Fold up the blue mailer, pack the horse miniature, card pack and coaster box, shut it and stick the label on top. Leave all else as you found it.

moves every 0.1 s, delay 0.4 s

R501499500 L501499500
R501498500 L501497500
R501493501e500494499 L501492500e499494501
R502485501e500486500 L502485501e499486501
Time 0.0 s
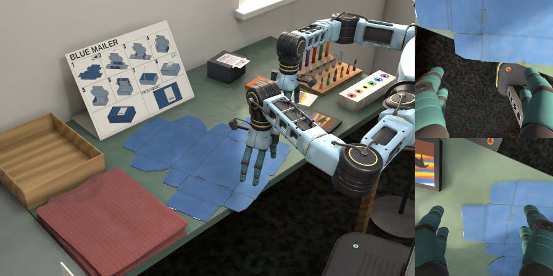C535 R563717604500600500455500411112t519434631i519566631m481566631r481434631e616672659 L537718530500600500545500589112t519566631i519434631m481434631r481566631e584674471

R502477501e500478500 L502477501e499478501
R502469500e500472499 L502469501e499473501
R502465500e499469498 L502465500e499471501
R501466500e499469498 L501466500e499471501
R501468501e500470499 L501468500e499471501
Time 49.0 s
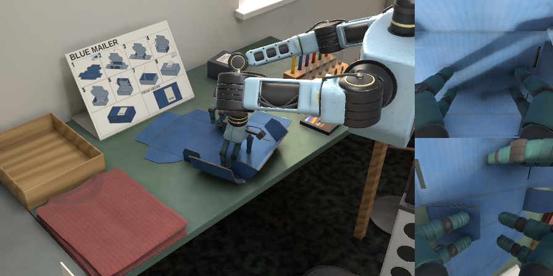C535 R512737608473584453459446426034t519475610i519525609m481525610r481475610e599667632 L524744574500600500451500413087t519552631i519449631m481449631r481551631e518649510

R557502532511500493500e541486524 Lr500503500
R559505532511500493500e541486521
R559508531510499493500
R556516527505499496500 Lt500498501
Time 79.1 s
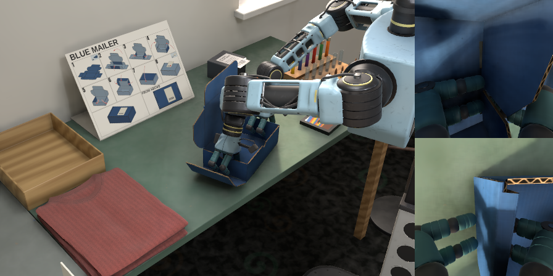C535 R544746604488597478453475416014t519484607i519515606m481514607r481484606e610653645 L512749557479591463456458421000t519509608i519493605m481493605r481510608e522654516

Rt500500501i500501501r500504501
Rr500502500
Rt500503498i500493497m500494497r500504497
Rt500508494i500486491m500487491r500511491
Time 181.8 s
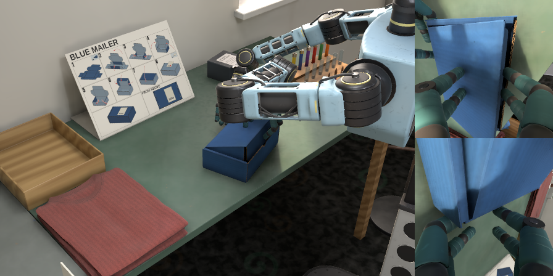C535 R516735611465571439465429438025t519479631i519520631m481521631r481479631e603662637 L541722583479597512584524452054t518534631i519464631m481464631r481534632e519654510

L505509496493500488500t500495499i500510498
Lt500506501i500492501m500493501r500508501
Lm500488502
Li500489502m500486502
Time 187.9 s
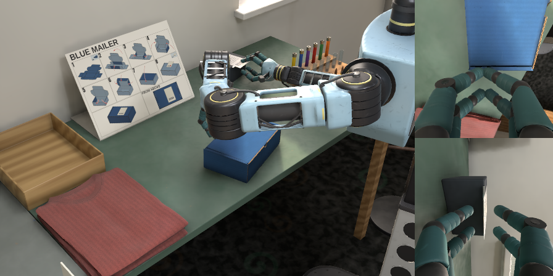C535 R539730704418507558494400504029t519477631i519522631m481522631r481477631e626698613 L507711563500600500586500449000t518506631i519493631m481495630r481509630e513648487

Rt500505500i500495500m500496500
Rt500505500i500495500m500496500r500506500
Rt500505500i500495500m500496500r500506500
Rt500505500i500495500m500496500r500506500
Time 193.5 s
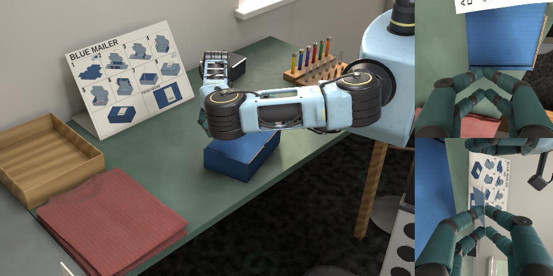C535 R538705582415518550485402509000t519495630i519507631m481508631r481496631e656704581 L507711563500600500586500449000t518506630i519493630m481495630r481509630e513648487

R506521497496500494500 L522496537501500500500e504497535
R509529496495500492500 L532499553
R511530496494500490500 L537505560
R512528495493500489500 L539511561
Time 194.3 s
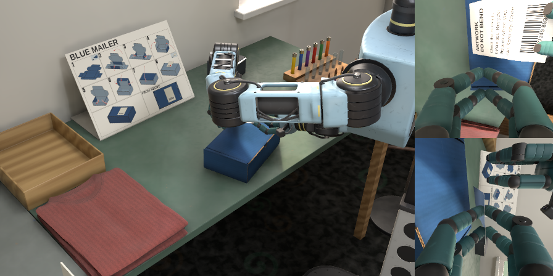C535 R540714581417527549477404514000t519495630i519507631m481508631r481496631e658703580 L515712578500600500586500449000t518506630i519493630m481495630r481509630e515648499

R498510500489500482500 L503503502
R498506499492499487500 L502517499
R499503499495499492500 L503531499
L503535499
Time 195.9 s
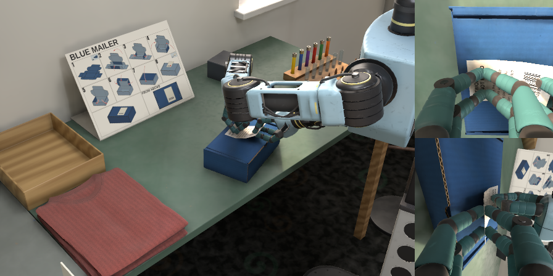C535 R542723580429557541451418529000t519495630i519507631m481508631r481496631e654703575 L525727591500600501586501449000t518504629i519494629m481498629r481508629e523656516

R497495502t500497500i500503500m500503500r500497500 Lt500476486i500535476
R497494502t500495500i500505500m500505500r500495500
R497494502t500486500i500513500m500513500r500484500
R497494502t500484500i500510500m500509500r500482499 Li500535475
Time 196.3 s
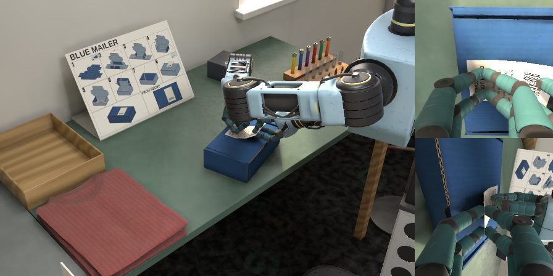C535 R542723580429557541451418529000t519495631i519507631m481508631r481495631e654703575 L525727591500600501586501450000t518504629i519495629m481498629r481508629e523656516

R497495502t500486500r500484499
R497495502t500490499i500504500m500504500r500488498
Rt500486499i500509500m500509500r500486498
Rt500488499i500509500r500488498
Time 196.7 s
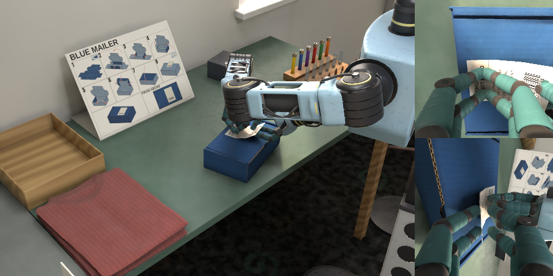C535 R541721581429557541451418529014t519485631i519515631m481516631r481486632e653703575 L525727591500600502586501449000t518504630i519495629m481498629r481507629e523656515

Rt500491499i500511500
Rt500496500i500503501m500499500
R501499500t500505500i500496500m500494499r500507500 Li500535475
Rt500511500i500490499m500489498r500515500 L501508498499500501500
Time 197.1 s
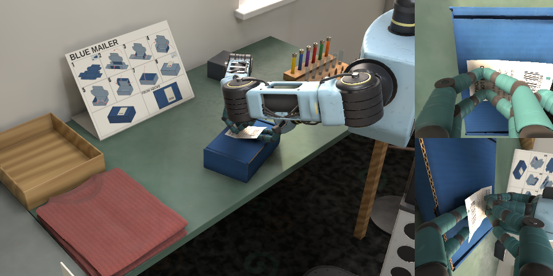C535 R540720582429557541451418529037t519467630i519520630m481524631r481467630e652704575 L525727591500600502586501449000t518504630i519495629m481498629r481507629e523656515

Rt500512499i500487497m500486496r500517499
Rm500490497
Rt500505500i500494499m500494499
Rt500500501i500501501m500501501r500498501
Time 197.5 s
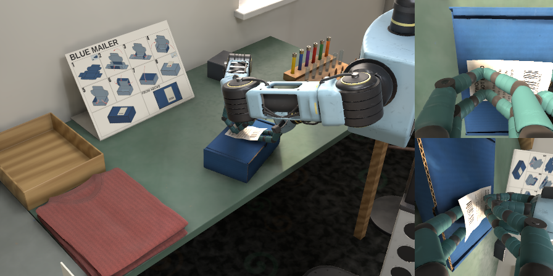C535 R540720581429557541451418529037t518467630i519520630m481522630r481467630e652704575 L525727591501600502586500449000t518504630i519495629m481498629r481507629e523656515

Rt500500501i500501502m500501502r500498501
Ri500502502m500502502
Rr500498501
R499500500i500501501m500501501
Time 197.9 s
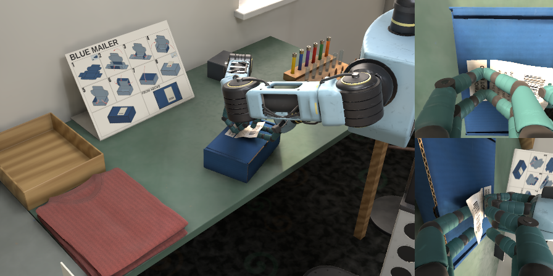C535 R540720582429557541451418529015t518477629i519509628m481511628r481481629e652704575 L525727591500600502586501449000t518504630i519495630m481498629r481507629e523656515

Ri500501501m500501501
Rt500500501
Rt500499501
Ri500501500m500501500
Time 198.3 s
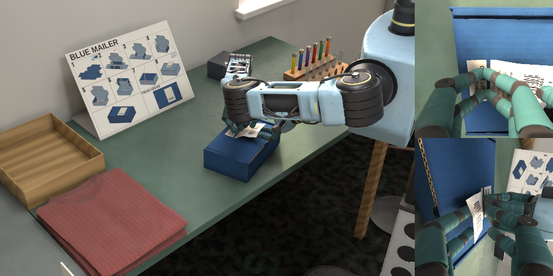C535 R540719581429557541451418529018t519477630i519511630m481513630r481479630e652704575 L525727591500600502586501449000t518504630i519495630m481498629r481507629e523656515

Rr500499500
hold
R502500499
R505500497
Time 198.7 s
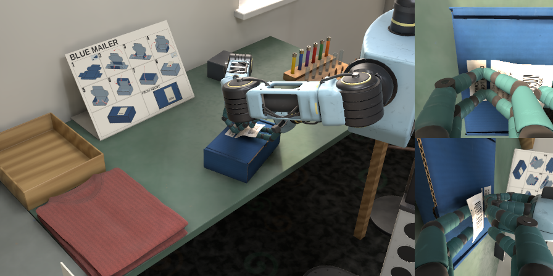C535 R540720582429557541451418529019t518476631i519512631m481514631r481477630e652704575 L525727591500600502586501449000t518504630i519495630m481498629r481507629e523656515

R509500495
R511500494
R517499490501500501500
R527496484503500504500
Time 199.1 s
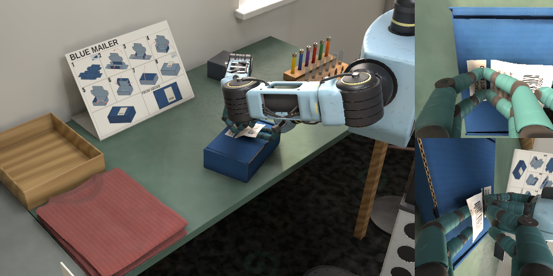C535 R540719581429557541451418529020t518476631i519512631m481515630r481477630e652704575 L525727591500600502586501449000t518504630i519495630m481498629r481507629e523656515

R535493478504500506500t500501499
R539492476505500508500t500497500i500509501m500509501r500498500
R531495482504500508500t500496500i500515500m500513500r500496500
R519497488i500514500m500512500
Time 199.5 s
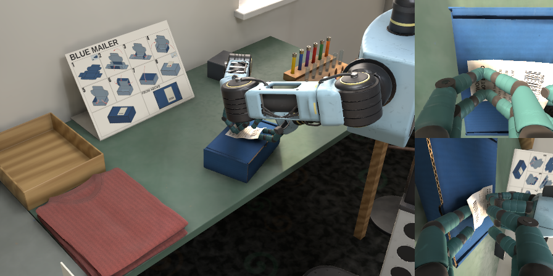C535 R543720580429556542452417528021t518476632i519512631m481515630r481475631e654703575 L525727591501600502586500449000t518504630i519495630m481498629r481507629e523656515

Ri500509500m500507500
hold
hold
hold
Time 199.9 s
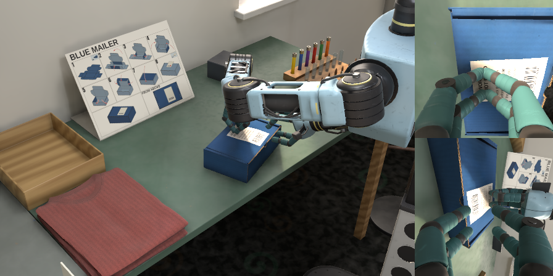C535 R554717574424548544458413525032t518473631i519522631m481523631r481474631e665700576 L525727591500600502586501449000t518504630i519495630m481498629r481507629e523656515

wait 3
R499501501
hold
hold
R507501517502501502500 L501499498t500479487i500531478m500526481r500473482
R515501532503501505500 L503490497t500492495i500515491m500511493r500487493
R522501546504500507500 L510487493t500509500i500494500m500491501r500505500
R526500550505500508500 L518486489t500514501i500486501m500484502r500512502
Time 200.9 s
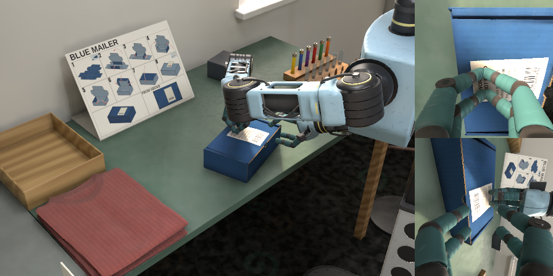C535 R555717573424547544460412524039t518472631i519527631m481527631r481472631e667699576 L525727591500600502586501449000t518504630i519495630m481498629r481507629e523656515

R528499551505500508500e533477544 L525489485m500485502r500511502
R528499551505500508500 L527493483t500508501
R527500552505501508500 L528495483
R526500552505501508500 L526497484
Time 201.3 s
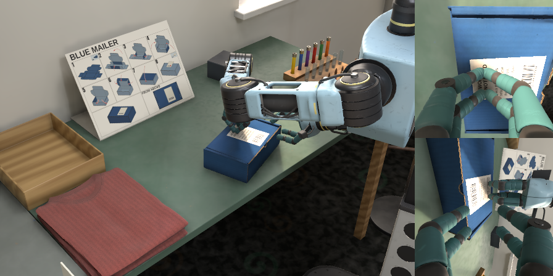C535 R558718580422543546463410522039t518472631i519528631m481527631r481472631e672698582 L525725590500600501586500449000t518506630i519494630m481496629r481508629e522656515

R526501553506501508500 L520501488
R525500550505500507500 L512506492
R519500536504500506500 L506510496e501502501
L502513498
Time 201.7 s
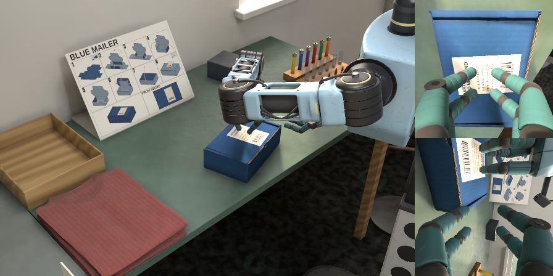C535 R566717596419534547471406518039t518472631i519528631m481527631r481472631e682690597 L533723586499600501586501449021t518519631i519481631m481482631r481518631e520655511

R505500508 L501514499
R502500502501501500500 L500514498
hold
hold
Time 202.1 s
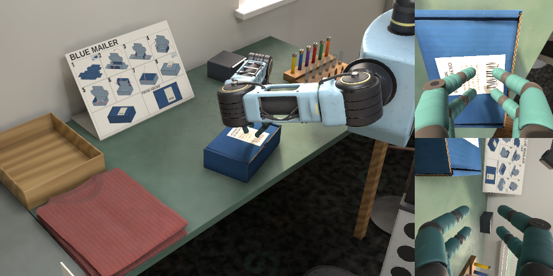C535 R573717611416526548478403513039t518472631i519528631m481527631r481472631e688680609 L538724583500600501586501449022t518519631i519481631m481481631r481519631e520656509

hold
Li500500501m500500501
hold
hold
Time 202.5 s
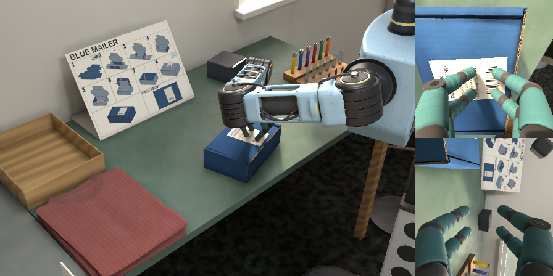C535 R574717614416524549479403512039t518472631i519528631m481527631r481472631e688678611 L538727583500600501586501449022t518519631i519481631m481481630r481519631e520657510

hold
Lm500499502
R501499497 Li500499501
Lm500498502
Li500499501
hold
R500499499 Li500498501
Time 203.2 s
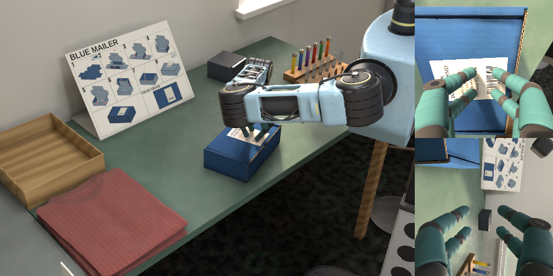C535 R574717614416524549479403512039t518472631i519528631m481527631r481472631e688678611 L538727583499600501586501449022t518519631i519482631m481482631r481519631e520657510

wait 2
L499486496m500498502
L497468492m500497502
L490458479m500498501
L483460464i500501500m500501499
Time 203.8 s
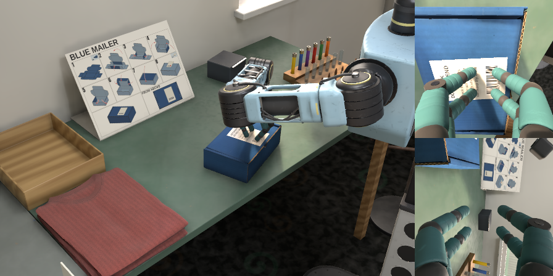C535 R575717613416524549479403512039t518472631i519528631m481527631r481472631e688678610 L538727583499600501586502449022t518519631i519481631m481482631r481519631e520657510

L476469449e481481449
L471477440i500501499
L468481435
L467483434
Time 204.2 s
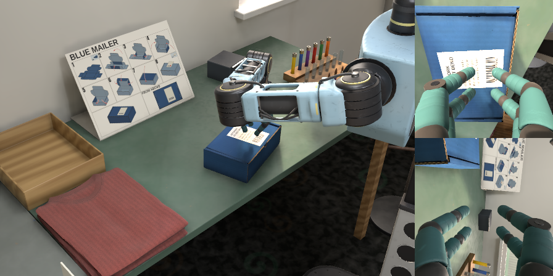C535 R574717614416524549479403512039t518472631i519528631m481527631r481472631e688678611 L536719580500600501586501449023t518519631i519480632m481479633r481519631e519654507

L467483433
L467483433
L468484433
L470485436e514485436
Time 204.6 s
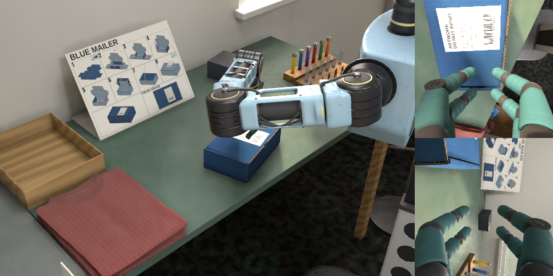C535 R575717613416524549479403512039t518472631i519528631m481527631r481472631e688678611 L528712563500600502586501449022t518519631i519481631m481481631r481519631e513649490

L478489452
L487493471
hold
hold
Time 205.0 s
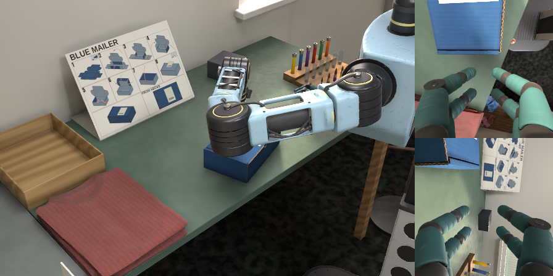C535 R575717613416524549479403512039t518472631i519528631m481527631r481472631e688678611 L518707543500600502586501449022t518519631i519481631m481481631r481519631e514646469

hold
hold
hold
hold
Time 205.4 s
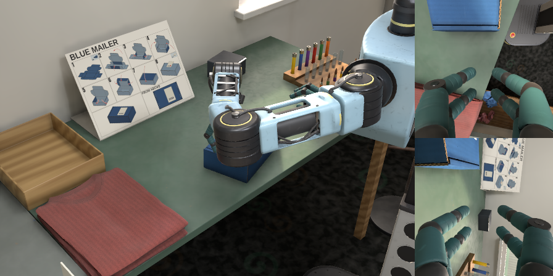C535 R574717613416524549479403512039t518472631i519528631m481527631r481472631e688678611 L513705534500600501586501449022t518519631i519481631m481481631r481519631e517643457

hold
hold
hold
hold
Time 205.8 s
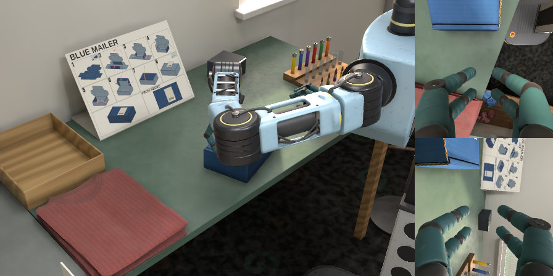C535 R575717613416524549479403512039t518472631i519528631m481527631r481472631e688678611 L513705534500600501586500449022t518519631i519481631m481481631r481519631e517643457

hold
hold
hold
hold
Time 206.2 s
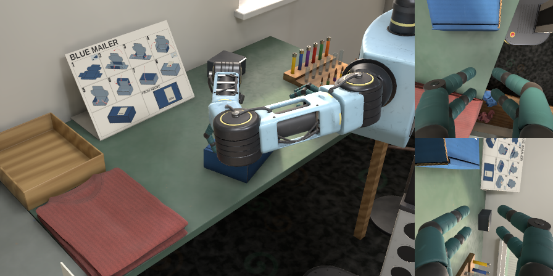C535 R574717613416524549479403512039t518472631i519528631m481527631r481472631e688678611 L513705534500600501586500449022t518519631i519481631m481481631r481519631e517643457

done
